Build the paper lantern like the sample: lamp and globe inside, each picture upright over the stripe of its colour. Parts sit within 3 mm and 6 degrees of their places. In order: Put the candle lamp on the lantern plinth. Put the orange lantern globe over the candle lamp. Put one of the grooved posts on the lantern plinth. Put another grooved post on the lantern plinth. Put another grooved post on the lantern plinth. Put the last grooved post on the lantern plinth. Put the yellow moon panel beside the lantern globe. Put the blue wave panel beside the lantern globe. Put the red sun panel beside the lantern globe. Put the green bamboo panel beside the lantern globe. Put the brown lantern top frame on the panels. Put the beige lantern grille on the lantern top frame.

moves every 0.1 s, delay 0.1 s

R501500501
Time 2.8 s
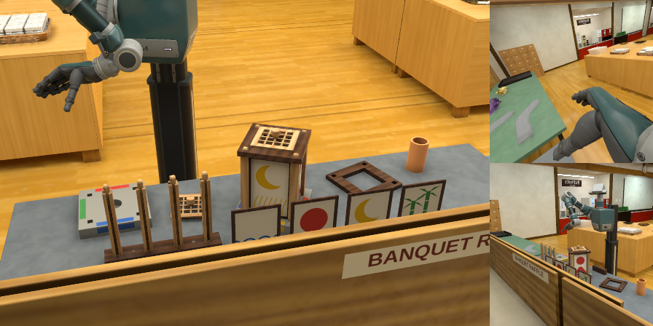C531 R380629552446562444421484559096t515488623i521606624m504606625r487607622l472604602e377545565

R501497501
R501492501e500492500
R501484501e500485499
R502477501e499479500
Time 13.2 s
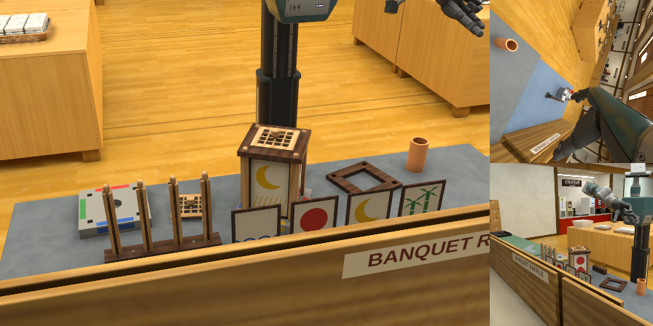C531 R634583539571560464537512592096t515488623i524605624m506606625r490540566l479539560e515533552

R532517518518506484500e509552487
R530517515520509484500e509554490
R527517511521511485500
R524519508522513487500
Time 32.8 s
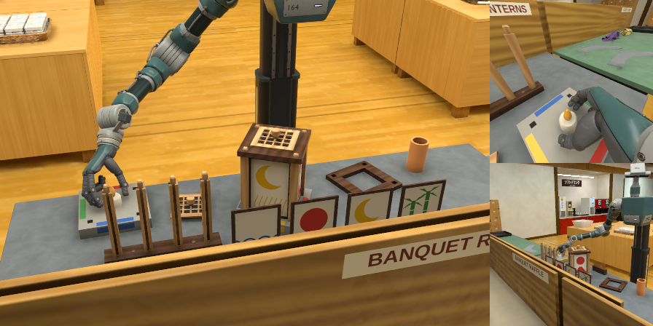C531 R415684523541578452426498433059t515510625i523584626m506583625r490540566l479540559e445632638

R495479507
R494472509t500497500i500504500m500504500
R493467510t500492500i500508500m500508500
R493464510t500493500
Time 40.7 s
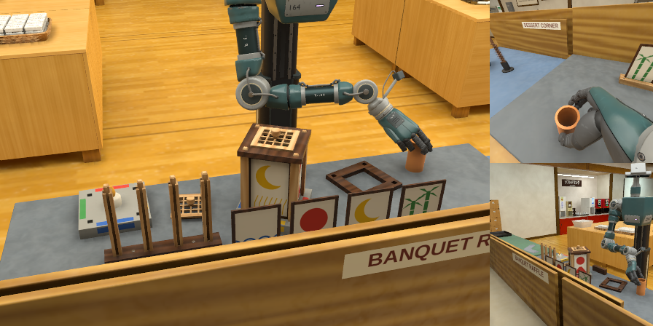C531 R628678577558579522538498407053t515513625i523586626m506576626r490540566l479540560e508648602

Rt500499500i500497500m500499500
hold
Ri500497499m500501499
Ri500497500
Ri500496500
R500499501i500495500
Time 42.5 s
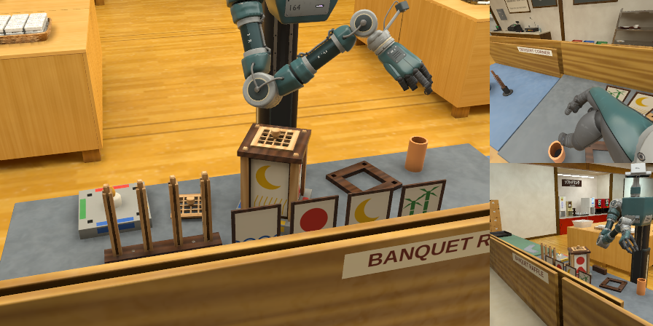C531 R617624567560578519531499405041t515512625i523560626m506576625r490540566l479540560e515639585

R459461464500508500500i500494500e464459445
R454468462500508500500i500493500e455459453
R450475462500508500500t500506499i500497499m500499500l500500499e454473473
R447481464500508500500t500513499i499496498m500495500r500500498l500500498e456486490
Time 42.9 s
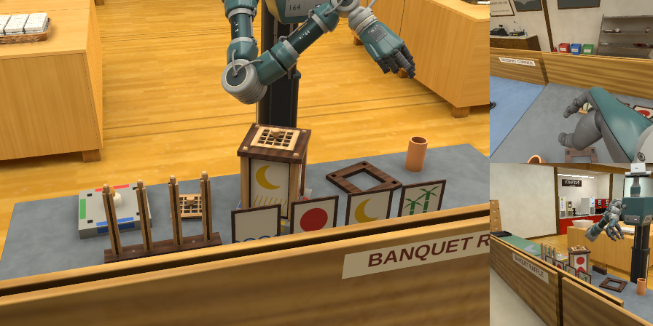C531 R599608551561578511520498402038t515512625i524553626m506576625r490540566l479540560e502625566

R445488466500508501500t500507500i500497499r499500500l500499500e453492500
R444493467500509501500t500506500r500500501e451493505
R442496469500509500500t500505500m500496500r500500501
R440499470500509500500m500496500
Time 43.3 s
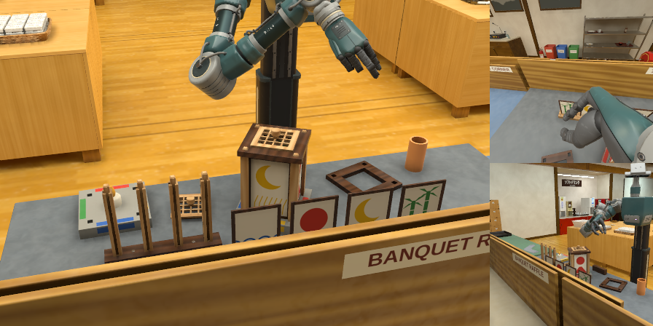C531 R574603535562578503507498400023t515522624i523547625m506571625r490540566l479539560e481620564

R439499473500508500500t500506500m500496500
R439499476500508501500t500505500m500496500
R438499478500509501500t500505500m500496500
R437498480499509500500t500505500m500496500
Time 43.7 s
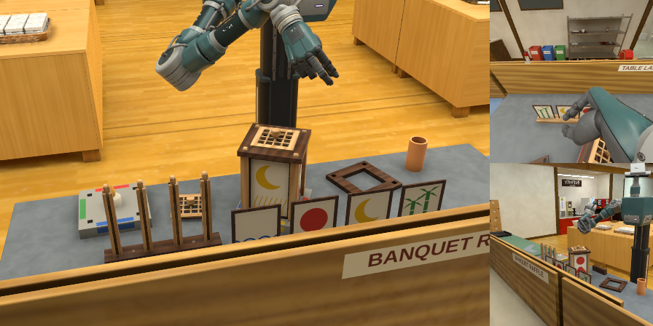C531 R547603524562579496495499400013t515528624i523547625m506566625r490540566l479539560e459617573

R435498482499509500500t500505500m500496500
R434499485500509501500t500505500m500496500
R434499488500509501500t500505500m500496500
R434498490500509500500t500505500m500496500
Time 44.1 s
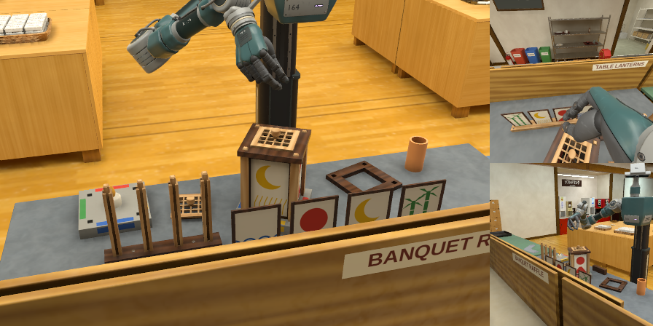C531 R519602516560579487482498402005t515534624i523548625m506561625r490540566l479539560e439610587

R434498493500509500500t500505500m500496500
R434498495500509501500t500505500m500496500e480492539
R434499497500509501500t500505500m500496500e492508534
R434499499500509500500t500505500m500496500
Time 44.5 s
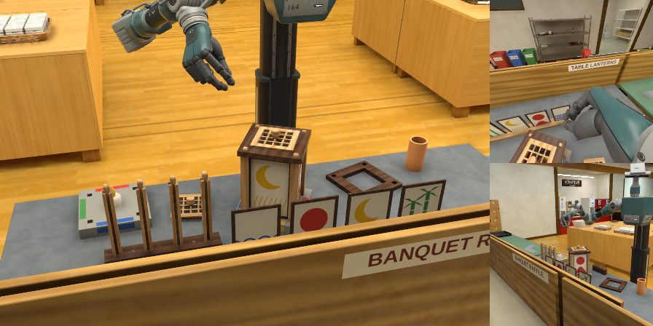C531 R490602512558579480469498405000t515538625i523549625m506556625r490540566l479539560e426602604

R433499502500509500500m500495500
R432500506500509501500t500503499m500499500
R433504509500509501500t500506498i499499499m500499499r500500498l500501498
R434508511501509500500r500500497
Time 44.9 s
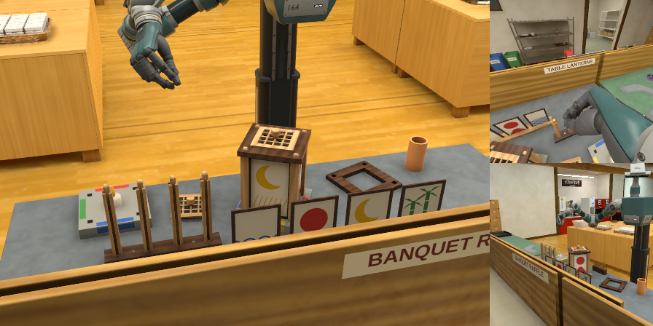C531 R460601513555579472458497410000t515540625i524550626m506553625r490540566l479539560e427609616

R437516513501509500500t500506498l501500497
R440524514500509500500r500500497l501500498
R446536515500508501500r500501498l500501498
R454545515501507501500r500501498
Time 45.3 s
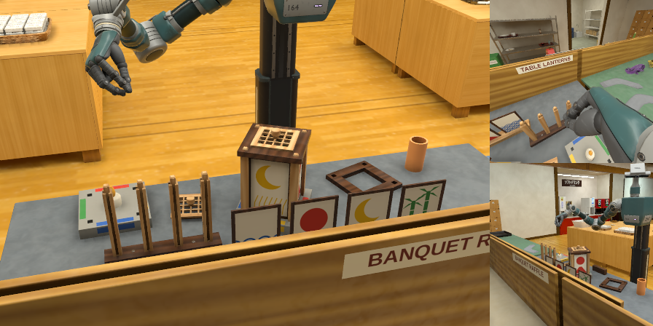C531 R433609517551578465446497416000t514541625i523549625m506553624r490540563l479539557e430616624

R464554513501506500500l500501499
R474560511500504500500
R484565508500503501500i501500499
R491565506r500500499
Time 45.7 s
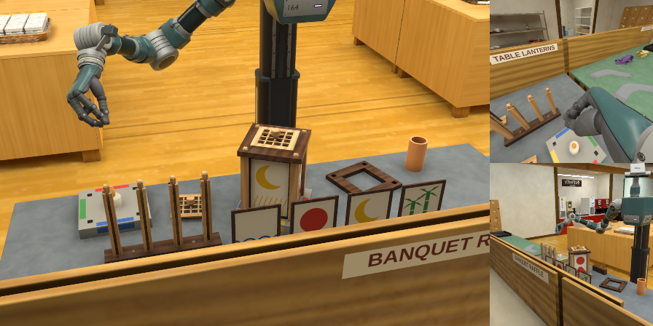C531 R417633522548579462440498420000t514541625i523549625m506553624r490541561l479541555e437625632

R496558503
R499549502
R501534501i500501500
R502520501t501505498
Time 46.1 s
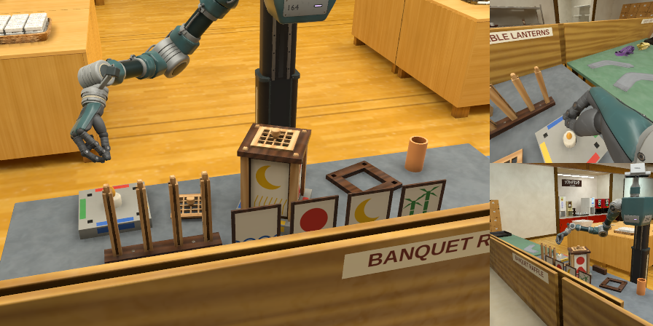C531 R415656523547579461439498421000t514541624i524548625m506553624r490541561l479541555e444632634

R502507501500500500500
R502502501
hold
hold
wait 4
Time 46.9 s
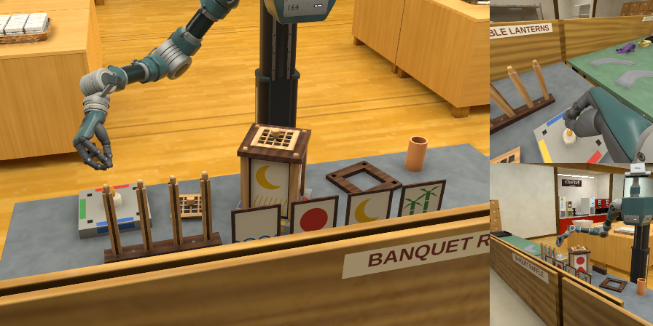C531 R415660523547579461439498421000t514541624i523548625m506553624r490541561l479540555e446633634

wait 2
R501499500
Rt500504499
hold
R501499501
R501498501i501504501
R501494501t500494501i503512503m500509502r500500501l500499501
R503488500t500475502i503530504m500522503r500500502l500499503
R508479498500499500500t500462500i502541501m500534501r500498503l500498503
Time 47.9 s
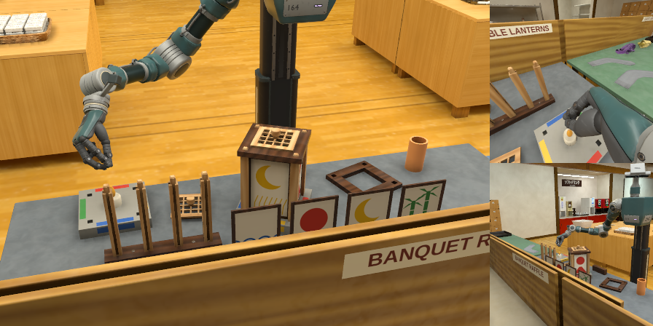C531 R415659523547579461439498421000t514541624i524550626m506554625r490541561l479540555e446633634

R515472496500497500500t501467499i500534499m500526500r500499503e491492498
R528473492500494500500i498519496m500519498r500500502l500500502e492493496
R541478489500492500500i498507497r500500502e496497493
R549483487500491500500r500500502
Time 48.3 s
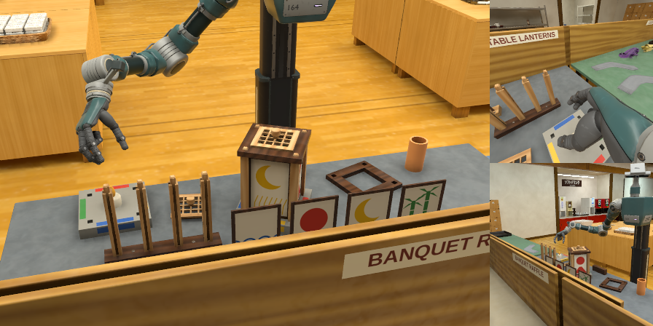C531 R422649521549579463443498418069t514504625i525589627m506587626r490540564l478539559e443631634

R552485488500490500500r500500501
R553486490500490500500
R553486492499490499500
R553486493499489499500
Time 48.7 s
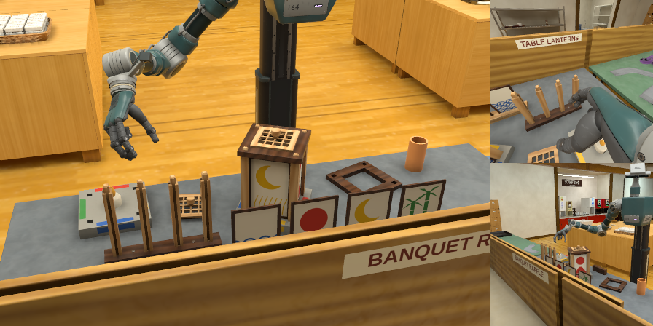C531 R444643516553579471455498411075t515502624i524592625m506592625r490540566l478539560e443631630

R554486495500489500500t500501500
R554486497500490500500
R554486498500490500500
R554486500500490499500
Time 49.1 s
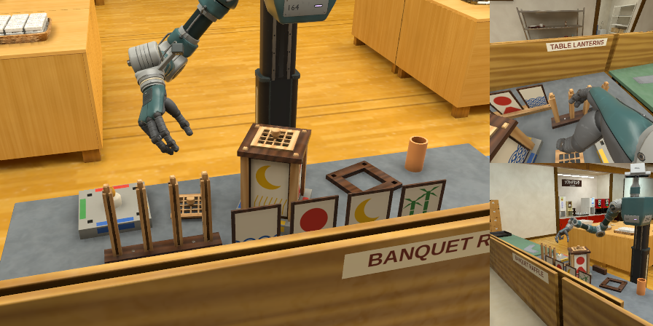C531 R467637514557579479469498405074t515502624i524592625m506592625r490540566l478539560e444632624

R554486502500490499500
R554486504499490499500
R554486505499490500500
R554486507500490500500
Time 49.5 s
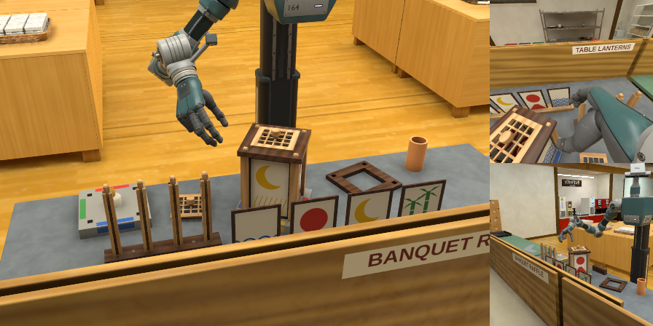C531 R490631514560579488484498401074t515502624i524592625m506592625r490540566l478539560e446632616

R554486508500490500500
R553486510500490499500
R553486511500490499500
R553486513500490500500
